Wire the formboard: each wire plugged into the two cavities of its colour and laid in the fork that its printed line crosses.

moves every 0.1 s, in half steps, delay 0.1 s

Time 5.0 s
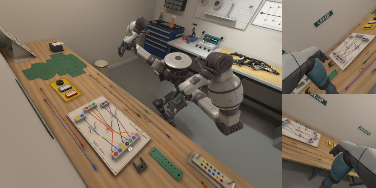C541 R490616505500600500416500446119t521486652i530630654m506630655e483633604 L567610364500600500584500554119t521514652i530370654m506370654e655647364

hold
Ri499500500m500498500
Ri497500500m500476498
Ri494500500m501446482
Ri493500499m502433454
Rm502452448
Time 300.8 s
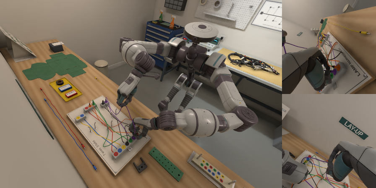C541 R495626368491599490432486428000t525556633i528572635m509556579e484599502 L512674348462586466573506432000t521452633i527432637m509446580e660629359

L500542491
hold
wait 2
L499546493
L499550493
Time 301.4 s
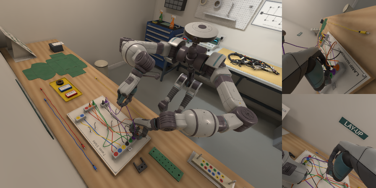C541 R495626368491599489432486428000t525556633i528572635m509556579e484599502 L512674348462586466573506432000t521452632i527432637m509445579e660630359

hold
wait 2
L499552493
L499556493
L499560493
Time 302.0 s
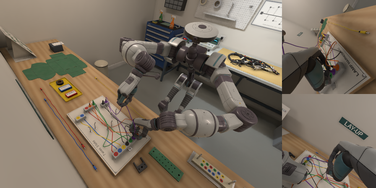C541 R496626368490599489432486428000t525556633i528572635m509556579e484599502 L512675348461586466574506433000t520452632i527432637m509445579e660630359

L499564493
hold
hold
L498562490
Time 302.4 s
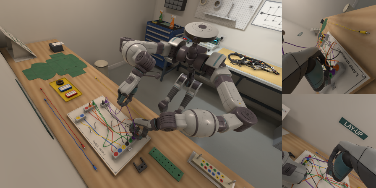C541 R496626368490599489432486428000t525556633i528572635m509556579e484599502 L512675349461586466574507433000t519453632i527432636m509445579e660631359

hold
L498556490t509477489i505523486
L498542490t507485493i503516490m500500503
L498526490t506499499i501501497m500500507e496498500
L499510493t504509501i499490499m500501513e498492499
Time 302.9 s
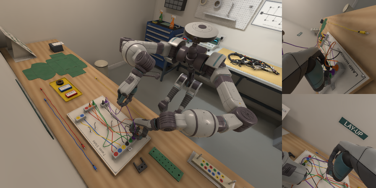C541 R495626368491599490432486428000t525556633i528572635m509556579e484599502 L512675348462586466573506432000t520453631i528431635m509445582e660630359

L501494494t504511502i498488500e503490499
L502482496t502511502i497488502m499500508e503490499
L503474504t501505501i499496501m499500505e503488499
L509466514505502496500t500501500e503484499
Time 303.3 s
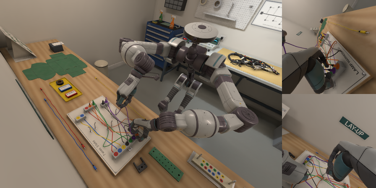C541 R495627367491599490432486428000t525556633i528572635m509556579e484599501 L512673348463587466574505433011t524464633i526419635m508446594e660628358

L515454519508502493500m501500500e504474497
L519450519509500491500i500501500m500500499
L518460517509500491500m500500498
L510474510
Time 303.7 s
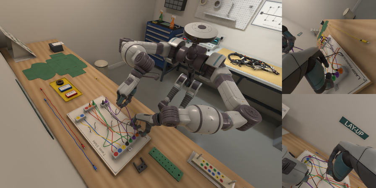C541 R495627367491599490432486428000t525556633i528572635m509556579e484599502 L516664352467590471573505432010t524464633i526420635m508446594e661623358

hold
hold
hold
hold
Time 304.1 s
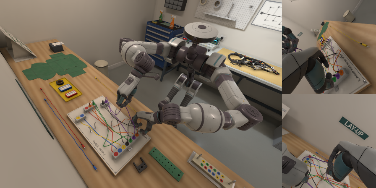C541 R495627367491599490432486428000t525556633i528572635m509556579e484599502 L516663352468591472573505432010t524464633i526420635m508446593e661622358

L496506498
L493512496
L490520493
L488526489
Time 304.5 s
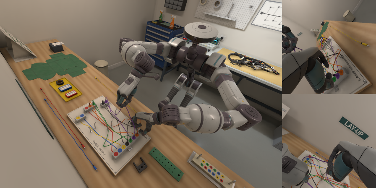C541 R495627367491599490432486428000t525556633i528572635m509556579e484599502 L515665351468591473573505432010t524464633i526420635m508446593e660624358

L488526489
L490524490
L491520491
L492518494
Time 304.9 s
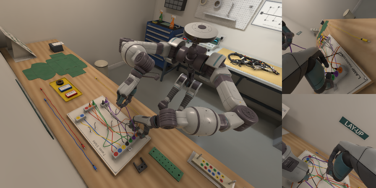C541 R495627367491599490432486428000t525556633i528572635m509556579e484599501 L513670349468591473573505432010t524464633i526420635m508446593e657626359

L492514494
L492512494
L496510495e497498501
L497508496
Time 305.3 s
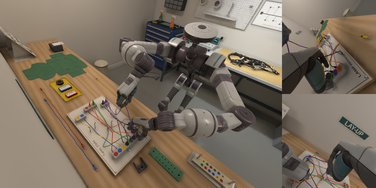C541 R495627367491599490432486428000t525556633i528572635m509556579e484599502 L511673348468591473573505432010t524464633i526420635m508446593e656627359

L499504497
hold
hold
Lt500498500i500504500
Lt500496500i500505500
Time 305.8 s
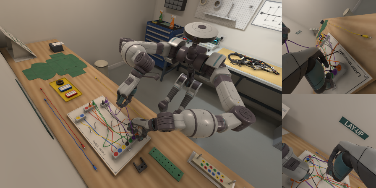C541 R495627367491599490432486428000t525556633i528572635m509556579e484599502 L511673348468591473573505432010t524464633i526420636m508446593e656627359

Li501505500
Lt500497500i501505500
Lt500498500i501505500
Lt500497500i500505500
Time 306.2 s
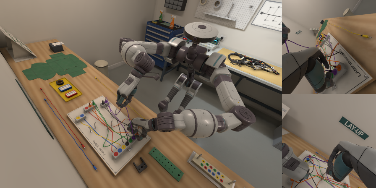C541 R495627367491599490432486428000t525556633i528572635m509556579e484599502 L511673348468591473573505432003t524460633i527426636m508446593e656627359

Lt500497500i500505500
Lt500496500i500505500
Lt500496500i501505500
Lt500496500i501505499
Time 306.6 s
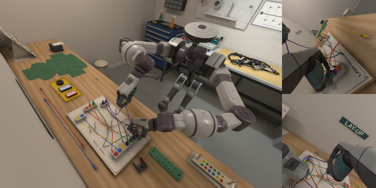C541 R495627367491599490432486428000t525556633i528572635m509556579e484599502 L511673348468591473573505432000t524456633i527432636m508446593e656627359

Lt500496500i501506499
Lt500496500i500501499
Lt500495500
Lt500495499
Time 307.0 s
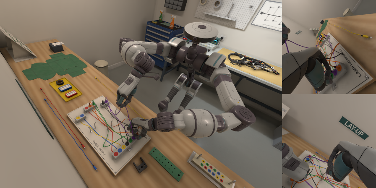C541 R495627368491599490432486428000t525556633i528572635m509556579e484599502 L511673348468591472573505432000t524453634i528434637m508446593e656627359

Lt500495499
Lt501495497i501507496m500500499
Lt503487492i503515491m500500497
Lt504480487i505522486m500501496
